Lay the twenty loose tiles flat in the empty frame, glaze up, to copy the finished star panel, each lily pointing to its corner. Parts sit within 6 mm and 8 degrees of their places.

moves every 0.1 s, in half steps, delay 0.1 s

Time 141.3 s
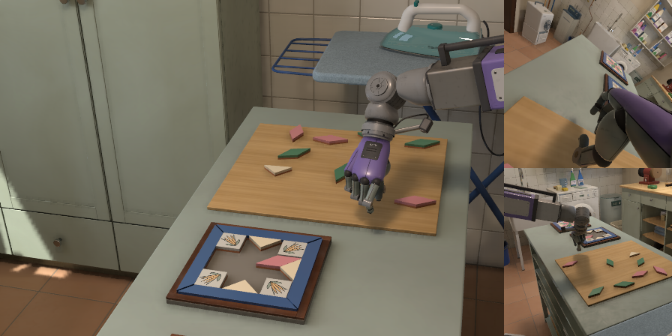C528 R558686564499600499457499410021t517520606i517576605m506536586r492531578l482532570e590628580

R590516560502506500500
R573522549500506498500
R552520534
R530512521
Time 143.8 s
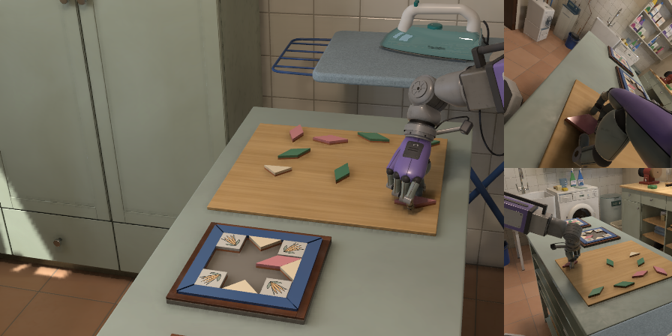C528 R577695577500600500453500412016t517523605i517573605m506536586r492531578l482532570e604635588

Rt500503500i500495500
Rt500500499i500498499r500500499
Rt500502499i501496498m500498496r500499496l501499496
Ri501496498l502499496
Rt500505499i500495498m500498496r500499496
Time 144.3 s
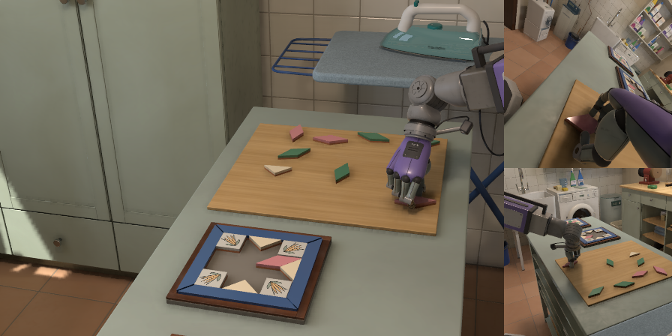C528 R577695577500600500453500412012t517525604i518569605m506535584r492530576l482532567e604635588

Rm500498496r500499496l502499496
Rm500499496r500499496l501499496
Rm501499496r500499496
Rm501499496r500499496l501500497
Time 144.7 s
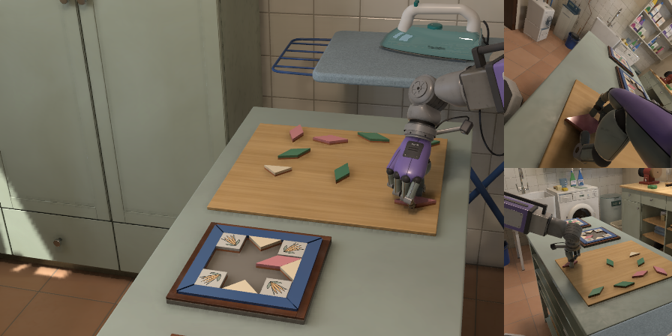C528 R577695577500600500453500412011t517525604i517569605m506533579r492529572l483530563e604635588

Rm500499496r500499496
R500492500
R500478500m500500497r500500496l500500498
R494468497500502500500
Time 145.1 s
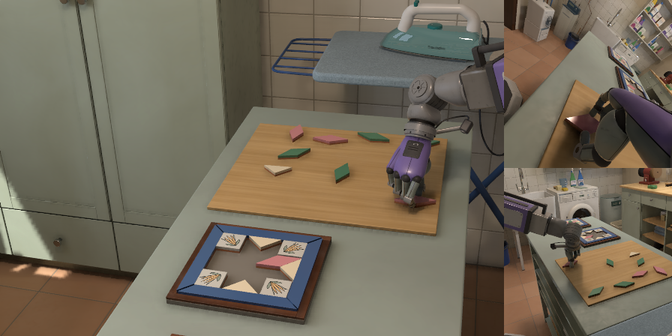C528 R576693577500600500453500412010t517525605i517569605m507532575r492528569l484531560e604634588

R485466492500508500500
R464472484500518500500
R439478473500530500500m500500499r500501498
R420486463500538500500
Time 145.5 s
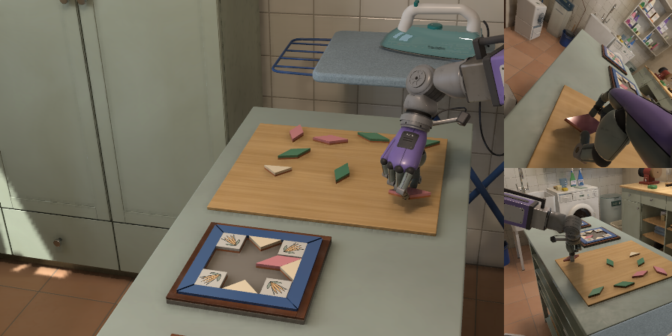C528 R570688574500600500444500417010t517525605i517569605m507533574r492529567l483531559e601629584

R404492455500544502500
R397498452500548502500
R395498454500550502500
R395498454500550502500
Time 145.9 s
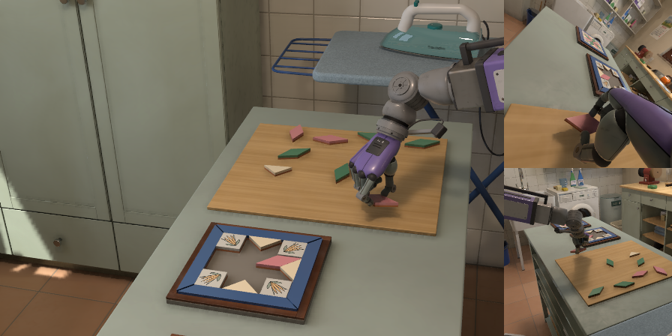C528 R550687565501600500421501439010t517525605i517569605m507533573r492529566l483531559e590629573

R397498454500550504500
R395500452500550504500
R395498452500550504500
R395498452502550502500
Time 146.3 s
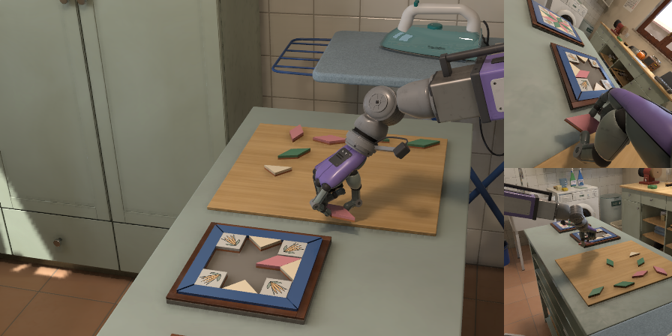C528 R530687556501600500405501468010t517525605i517569605m507533573r492529566l483531559e577629560

R395498452502550502500
R395498452502550502500
R395498452500550504500
R398502454500546504500
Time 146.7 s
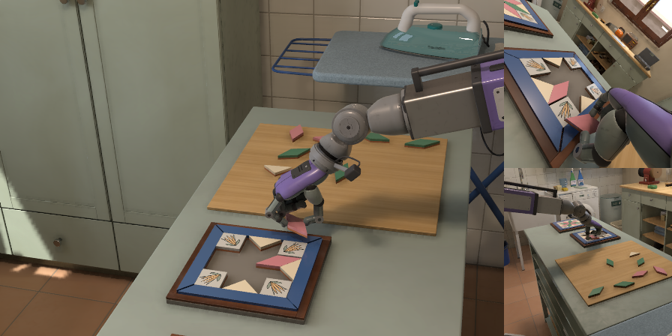C528 R509687546501600500400501501010t517525605i517569605m507533573r492529566l483531559e560629545

R408512459502542502500
R427518468502534502500
R450516476502524502500
R471510487500514502500
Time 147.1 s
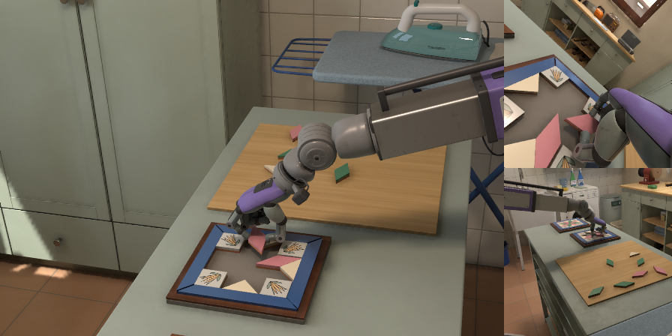C528 R494690539500600500403500525010t517525605i517569605m507533573r492529566l483531559e546633533

hold
hold
hold
R502498500
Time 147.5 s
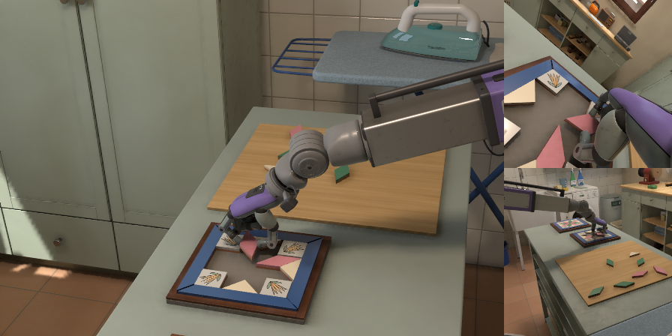C528 R492691538500600500404500528010t517525605i517569605m507533573r492529566l483531559e544633532

hold
R502500500
R502502502
R504504502502502500500
R504506502
R504504502
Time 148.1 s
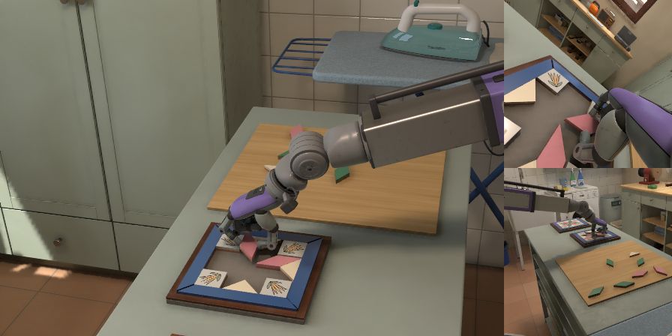C528 R492692538500600501404500528010t517525605i517569605m507533573r492529566l483531559e544635532

R502502504
hold
hold
R504498502t500502499i500498500
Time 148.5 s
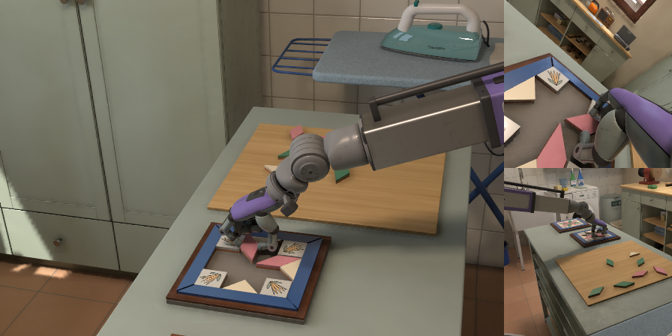C528 R492692538500600501404500528010t517525605i517568605m507533573r492529566l483531559e544635532

Rt500500499i500500501r500499500
R502496502t500499500i500501500r500500499
Rr500500499
Rt500499500i500501499r500501500
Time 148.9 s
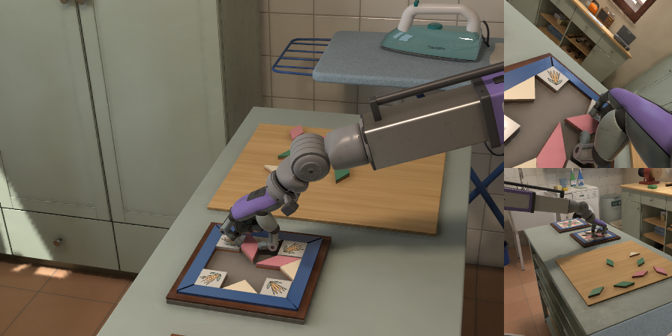C528 R493692539500600501404500528012t517524605i517570606m507533573r493529566l483531559e544635532

Rt500498500i500501500
Rt499497501i499504500m500501506r499500503l499501504
Ri499504500m499502509r499501507l500500505
Rt500499500m499502510r499501507l500500506
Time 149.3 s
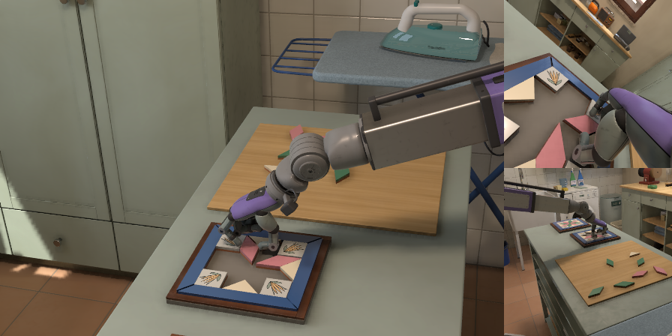C528 R492692539500600501404500528015t517522605i517572605m507533576r492529568l482531560e544635532

Rm499503508r499501507l500501507
Rm500501504
Rm500501503r500501503l500502505
Rm500501502
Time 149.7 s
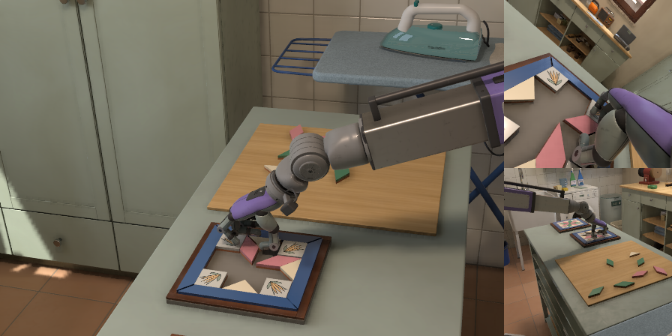C528 R492692539500600501404500528018t517521605i517575605m506535585r491531577l482532568e544635532

hold
R504496502
Rl500500501
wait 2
R502484500l500500501
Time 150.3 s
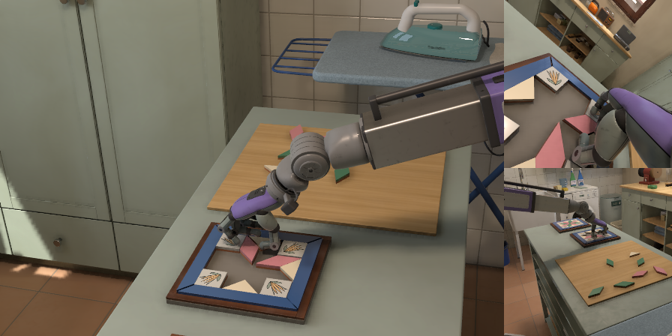C528 R493692539500600501404500528019t517521605i517575605m506536586r491532578l482532570e545635532

R504472502
R506466515498502500500
R510470533500504500500t500498500i500501500
R517478560500508500500
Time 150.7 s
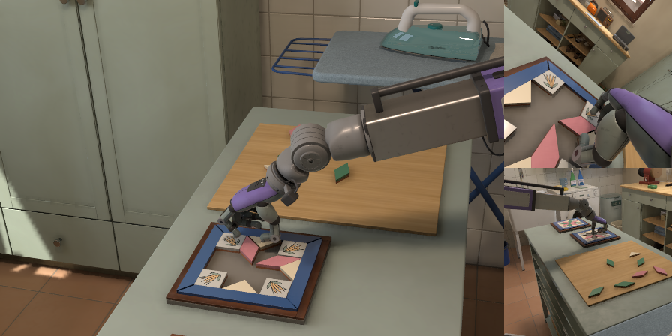C528 R493687541500600500404500530019t517521605i517575605m506536586r491532578l482532570e545630534

R525488585500512500500i500501500
R530496604500516500500
R533498614500518500500
R537500621500518500500
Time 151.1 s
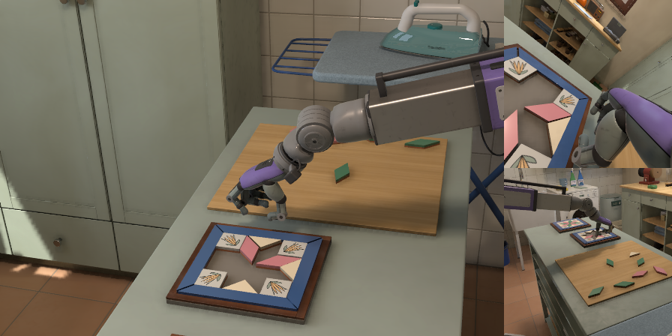C528 R498686560500600500408500539021t517520605i517576605m506536586r491532578l482532570e549629548

R536498623500518500500
R536498623502518500500
R535498621502518500500
R535498621502518500500
